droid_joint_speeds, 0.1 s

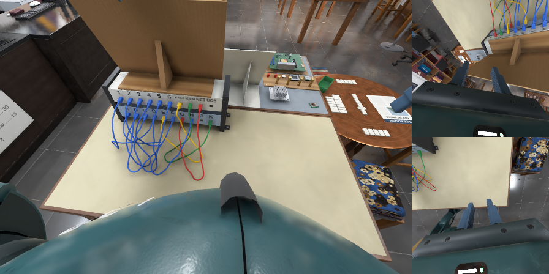R joints 110 72 -82 120 -76 103 -139, 376 -301 413, 16 3 -99, 17 -99 0, 29. L joints 129 53 -107 81 -45 79 -4, 515 232 519, 21 -57 -79, 59 72 -36, 50. Torso joints 492. Base. Head 8 52. Camera 104 11 612, 61 9 -79, 14 -99 0

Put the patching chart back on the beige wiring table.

[0.00, 0.00, 0.00, -0.01, 0.00, 0.00, -0.01, 0.74, 0.33, 0.01, -0.31, 0.42, -0.64, -0.54, 1.50, 0.54, 0.000, 0.000, 0.000, 0.00, 0.00, 0.00]
